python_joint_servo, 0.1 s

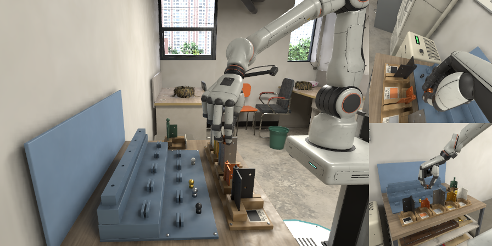R joints -6 -1 123 39 47 -98, 525 180 127, 5 6 -100, 55 83 7, 2, tips 21 54 176, 33 76 178, 8 79 178, -14 60 80, -31 59 73. Torso joints 485. Base. Camera 675 801 359, -3 -96 -29, -100 4 0
arm.servo_j([-0.106, -0.025, 2.155, 0.673, 0.822, -1.703])
arm.gripper.move(0.002)
arm.move_thumb(0.021, 0.054, 0.176)
arm.move_index(0.033, 0.076, 0.178)
arm.move_middle(0.008, 0.079, 0.178)
arm.move_ring(-0.014, 0.060, 0.080)
arm.move_little(-0.031, 0.059, 0.073)
torso.move(0.485)
base.move(0.000, 0.000, 0.000)

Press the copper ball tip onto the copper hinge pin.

arm.servo_j([-0.129, -0.001, 2.200, 0.772, 0.748, -1.746])
arm.gripper.move(0.000)
arm.move_thumb(0.022, 0.068, 0.172)
arm.move_index(0.032, 0.069, 0.175)
arm.move_middle(0.008, 0.072, 0.175)
arm.move_ring(-0.014, 0.061, 0.079)
arm.move_little(-0.030, 0.058, 0.073)
